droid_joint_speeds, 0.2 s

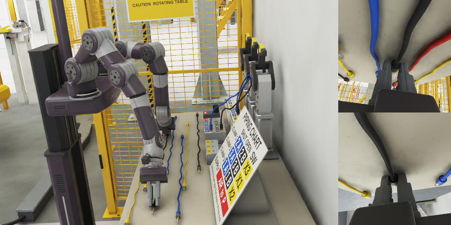R joints 31 45 81 38 -102 36 -25, 344 -506 19, 0 -67 -75, 100 1 -1, 13. L joints -33 81 0 101 -59 40 2, 348 148 20, 0 67 -75, -100 0 1, 13. Torso joints 873. Base. Camera 521 -1586 702, -8 95 -31, 99 6 -8

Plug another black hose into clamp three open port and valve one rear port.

[0.04, -0.22, 0.02, 0.16, 0.10, -0.09, -0.04, 1.00, 0.04, -0.16, 0.02, 0.14, -0.05, -0.07, 0.07, 1.00, 0.000, 0.000, 0.000, 0.00]
